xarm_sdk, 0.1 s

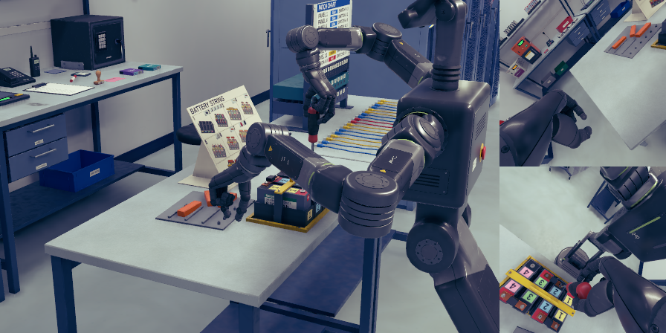R 376 -157 308, 31 1 -95, -95 -3 -31, 30, tips 15 23 125, 24 68 126, 7 68 126, -10 40 66, -21 39 60. L 366 372 201, 0 0 -100, -99 17 0, 6, tips 16 -32 124, 16 -62 126, 6 -43 74, -10 -40 66, -22 -39 59. Base. Camera -306 1658 792, 42 -85 -31, -90 -44 0
right.set_servo_cartesian([376.2, -157.2, 308.4, -161.7, -0.1, -88.4])
right.set_gripper_position(262)
right.move_thumb(14.6, 23.5, 125.3)
right.move_index(23.9, 68.3, 125.9)
right.move_middle(6.7, 67.8, 125.9)
right.move_ring(-9.8, 40.1, 66.0)
right.move_little(-21.1, 39.4, 59.6)
left.set_servo_cartesian([366.0, 371.9, 200.9, 179.9, -0.2, -99.5])
left.set_gripper_position(53)
left.move_thumb(15.5, -31.9, 123.9)
left.move_index(15.9, -62.5, 125.7)
left.move_middle(6.2, -43.3, 73.9)
left.move_ring(-9.8, -40.4, 65.6)
left.move_little(-21.6, -39.3, 59.5)
base.move(0.0, 0.0, 0.0)

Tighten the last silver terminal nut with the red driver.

right.set_servo_cartesian([376.2, -156.2, 307.7, -162.0, 0.3, -117.4])
right.set_gripper_position(105)
right.move_thumb(16.6, 36.5, 121.3)
right.move_index(22.9, 65.3, 123.9)
right.move_middle(5.7, 65.8, 123.9)
right.move_ring(-9.8, 40.1, 63.0)
right.move_little(-21.1, 39.4, 57.6)
left.set_servo_cartesian([366.2, 371.6, 200.9, 179.9, -0.2, -99.5])
left.set_gripper_position(55)
left.move_thumb(15.4, -31.7, 124.0)
left.move_index(15.8, -62.4, 125.7)
left.move_middle(6.1, -43.3, 74.0)
left.move_little(-21.1, -39.4, 58.8)
base.move(0.1, 0.1, 0.0)
